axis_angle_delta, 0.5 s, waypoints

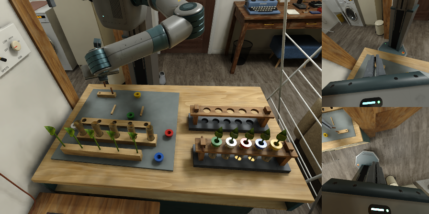R 373 -143 1259, 0 0 -100, 0 -100 0, 2. L 514 192 1025, -48 -57 -66, -73 68 -6, 6. Base. Camera 998 744 1485, -62 -33 -71, -43 90 -5

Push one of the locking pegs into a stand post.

right position: 0.0 0.1 0.0; rotation: -0.91 -0.42 0.00 0.1; gripper: 0.6
left position: -4.3 19.4 -1.8; rotation: 0.57 -0.79 -0.25 36.8; gripper: 0.0
base: 0.0 0.0 0.0
